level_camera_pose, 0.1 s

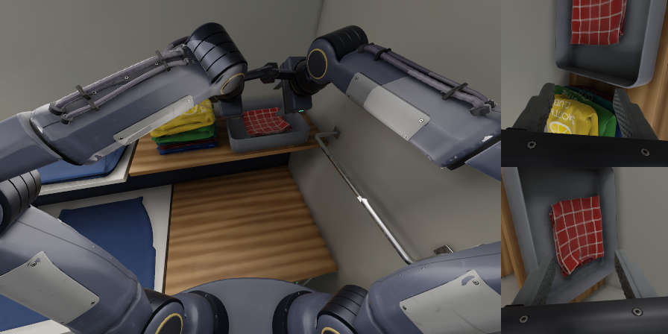R 78 241 478, -26 67 69, -13 -74 67, 63. L -43 235 453, 2 66 75, 13 74 -66, 62. Base. Head 0 47. Camera 1606, 0 73 68, 100 0 0
R519560370474567569487426567063 L489559363502566575513574434062 B500500500 E500500

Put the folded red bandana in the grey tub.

R516559363477568570486427567067 L483558356504567574513573433067
